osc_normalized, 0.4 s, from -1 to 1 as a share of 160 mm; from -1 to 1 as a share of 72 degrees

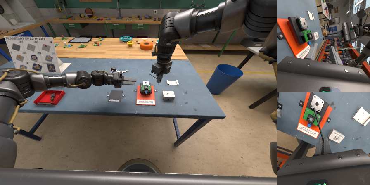R 569 -110 155, 1 0 -100, 66 -75 1, 3. L 563 44 145, 7 -98 -18, -41 -19 89, 42. Base. Head 1 48. Camera 129 2 522, 68 2 -74, 3 -100 0

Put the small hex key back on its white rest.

[-0.047, -0.052, 0.014, 0.001, 0.005, 0.535, 1.00, -0.012, -0.237, 0.074, -0.120, 0.276, -0.020, 0.70, 0.000, 0.000, 0.000, 0.000, 0.000]
